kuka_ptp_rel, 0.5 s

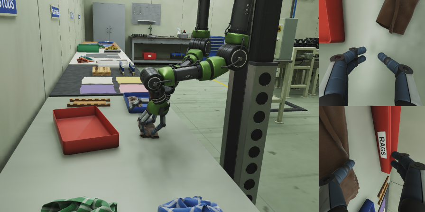R joints -46 -6 81 -14 -63 51, 450 7 887, 84 0 -54, 54 0 84, 85, tips 0 -50 144, 12 53 147, -12 53 147. L joints 6 -2 84 13 -108 -2, 433 202 888, 27 -20 -94, -96 -16 -24, 27, tips 0 22 146, 12 -21 146, -12 -21 146. Torso joints 831. Base. Camera 637 1257 1316, -22 -93 -29, -98 21 4

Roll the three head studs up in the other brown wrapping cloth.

R: PTP_REL {A1 5.73, A2 1.67, A3 4.87, A4 10.11, A5 -14.65, A6 -9.92}
R: GRIP(126.1)
R: SET_thumb({thumb_x 0.0, thumb_y -3.3, thumb_z -0.3})
R: SET_index({index_x 0.0, index_y 1.3, index_z 0.2})
R: SET_middle({middle_x 0.0, middle_y 1.6, middle_z 0.2})
L: PTP_REL {A1 0.00, A2 -0.09, A3 0.14, A4 0.00, A5 -0.03, A6 0.01}
L: GRIP(26.8)
